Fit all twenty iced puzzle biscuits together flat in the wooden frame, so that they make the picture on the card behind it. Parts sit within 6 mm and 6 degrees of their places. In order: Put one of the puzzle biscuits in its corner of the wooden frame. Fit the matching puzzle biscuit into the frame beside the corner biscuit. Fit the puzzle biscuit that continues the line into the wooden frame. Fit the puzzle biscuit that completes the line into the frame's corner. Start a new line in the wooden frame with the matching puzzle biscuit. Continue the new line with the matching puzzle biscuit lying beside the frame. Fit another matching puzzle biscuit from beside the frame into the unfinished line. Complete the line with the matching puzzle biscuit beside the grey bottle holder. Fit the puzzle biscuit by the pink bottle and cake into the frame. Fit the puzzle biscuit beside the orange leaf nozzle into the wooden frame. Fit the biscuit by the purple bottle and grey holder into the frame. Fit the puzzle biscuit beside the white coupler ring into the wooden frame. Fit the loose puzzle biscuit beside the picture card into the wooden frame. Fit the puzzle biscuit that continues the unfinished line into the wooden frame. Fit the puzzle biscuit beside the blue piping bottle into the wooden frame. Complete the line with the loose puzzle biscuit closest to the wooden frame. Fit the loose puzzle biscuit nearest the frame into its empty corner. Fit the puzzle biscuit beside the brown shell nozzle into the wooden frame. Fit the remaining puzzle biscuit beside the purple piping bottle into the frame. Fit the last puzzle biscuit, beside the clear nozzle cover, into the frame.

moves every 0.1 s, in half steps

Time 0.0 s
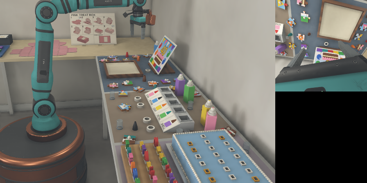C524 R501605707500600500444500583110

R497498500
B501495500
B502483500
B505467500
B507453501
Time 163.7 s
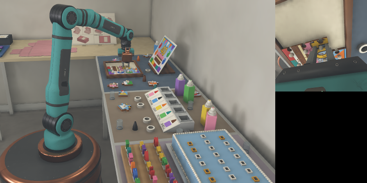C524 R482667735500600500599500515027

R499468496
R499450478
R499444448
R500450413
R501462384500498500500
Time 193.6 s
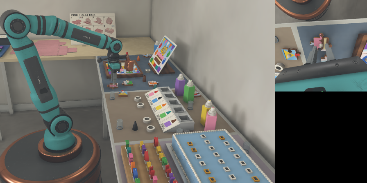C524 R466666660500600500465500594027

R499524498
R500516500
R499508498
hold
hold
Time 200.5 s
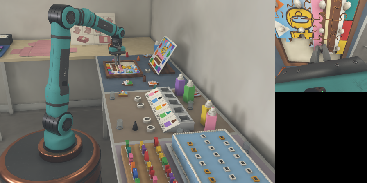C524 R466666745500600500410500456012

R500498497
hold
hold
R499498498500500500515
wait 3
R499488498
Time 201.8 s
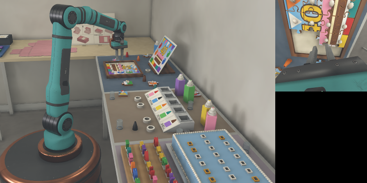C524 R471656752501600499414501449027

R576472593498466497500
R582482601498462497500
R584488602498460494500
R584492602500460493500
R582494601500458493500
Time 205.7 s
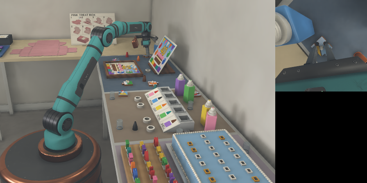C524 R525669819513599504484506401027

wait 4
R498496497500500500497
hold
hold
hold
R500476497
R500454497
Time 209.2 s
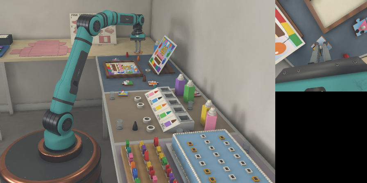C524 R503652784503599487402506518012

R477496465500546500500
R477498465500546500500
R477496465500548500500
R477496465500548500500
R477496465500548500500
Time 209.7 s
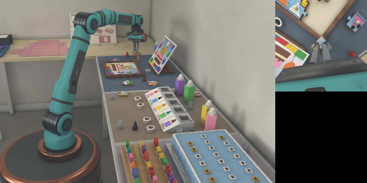C524 R498652776499599487415506552012

R477496465500546500500
R477498465500548500500
R477500465500548500500
R477498465500548500500
R475498463500546500500
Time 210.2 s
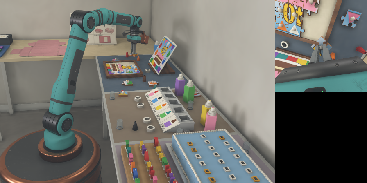C524 R493652769494599488439506579012

R475498463500546500500
R475498463500548500500
R475500463500548500500
R477500462500548500500
R476500461500546500500
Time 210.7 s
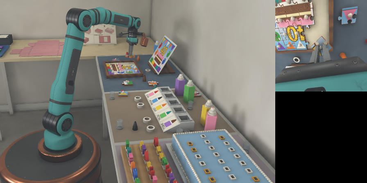C524 R488652762490599491471506595012

R474502462500548500500
R474502462500548500500
R473506460500548500500
R473506460500546500500
R474510462500544500500
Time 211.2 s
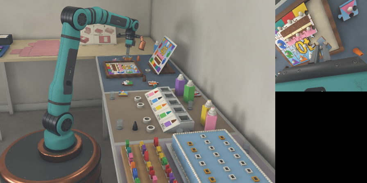C524 R483654754488599495507506600012

R477514465500542500500
R483518470500538500500
R486524478500530500500
R492528486500518500500
R495530494500508500500
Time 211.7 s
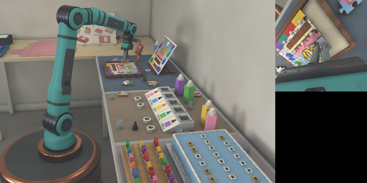C524 R479659748487599499532506594012

R498522497
hold
hold
R500496497
hold
hold
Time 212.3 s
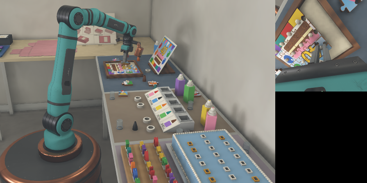C524 R479662748487599499533506594012

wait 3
R499498498
R499500498
R499504498
R499506498
R499508498
R499510498
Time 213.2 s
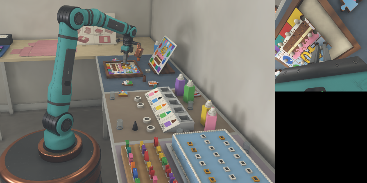C524 R479663748487599499533506594012

R498510497
R498510497
R499506498
R499504498
hold
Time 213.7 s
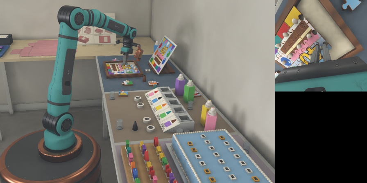C524 R479666748487599499533506594012

R500500497
hold
hold
R499500498500500500515
hold
hold
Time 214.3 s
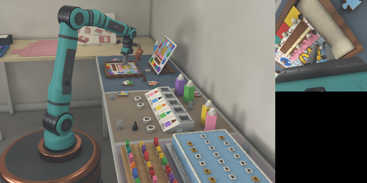C524 R479666748487599499533506594027

hold
R499488498
R499472498
R493452508500500497500
R486438525502500496500
R473440550501500494500
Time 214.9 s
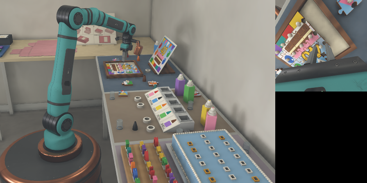C524 R478658751488599499533505594027

R460454580501500492500
R448474598500500490500
R443486607502498489500
R446494605502498489500
R450500600503500490500
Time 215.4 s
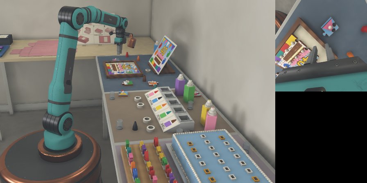C524 R467654772496600499533502594027

R456506585501500492500
R462514570502500493500
R474520549
R485528526
R494522509
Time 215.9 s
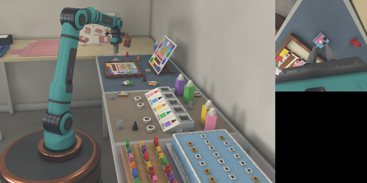C524 R461658785500600500533500594027

R497514500
hold
hold
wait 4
R500506497
R498516497
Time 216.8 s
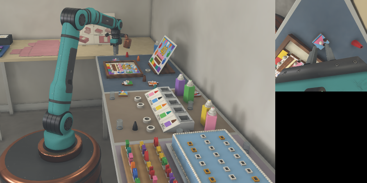C524 R461660785500600500533500594027

R498528497
R496532498
R499532498
R499528498
R500522497
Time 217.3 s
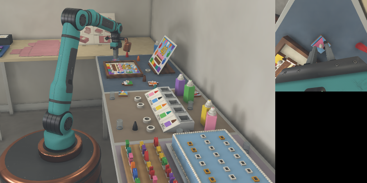C524 R460667785500600500533500594027

R499514498
R499506498
R499502498
hold
R499498498500500500483
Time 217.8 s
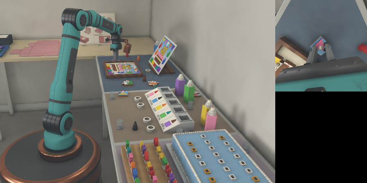C524 R460670785500600500533500594027

hold
hold
hold
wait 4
R499476496
R499456496
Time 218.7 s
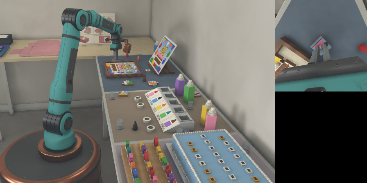C524 R460668785500600500533500594012

R499432496500496500500
R500424497500490500500
R505434494500476500500
R509452488500464500500
R512470483500456500500
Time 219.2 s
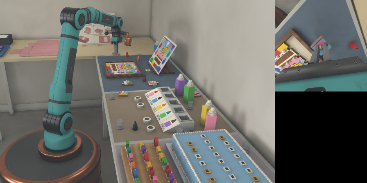C524 R461655784500600500518500598012

R515478479500454500500
R516482478502452499500
R518486477502452499500
R518488477500452500500
R519492478500454500500
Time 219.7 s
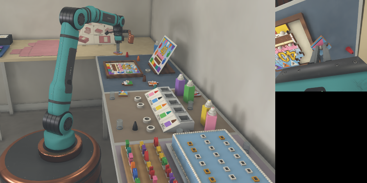C524 R465653779500600500482500598012

R517492480500454500500
R517494480500454500500
R516492478500454500500
R516494478500454500500
R516494478500452500500
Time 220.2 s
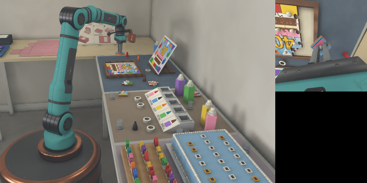C524 R469652775500600500449500586012

R516494478500452500500
R517494480502452499500
R517494480502454499500
R515494479500454500500
R515496479500454500500
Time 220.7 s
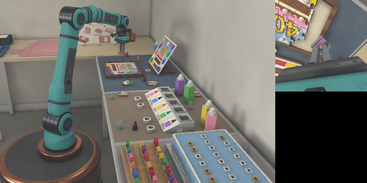C524 R473651771500600500422500562012

R516496481500454500500
R517498480500452500500
R517498480500452500500
R515498479500452500500
R515496479500454500500
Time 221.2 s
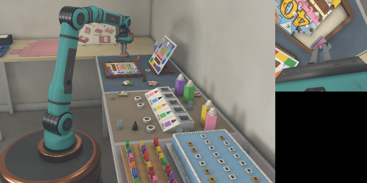C524 R477651767500600500405500530012

R515496479500454500500
R517498480500454500500
R517498480500454500500
R516498481500454500500
R516496481500452500500
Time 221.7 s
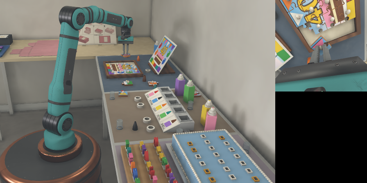C524 R481652763500600500400500495012

R515496479502452499500
R516498478502452499500
R516498478500454500500
R517500480500454500500
R517500480500454500500
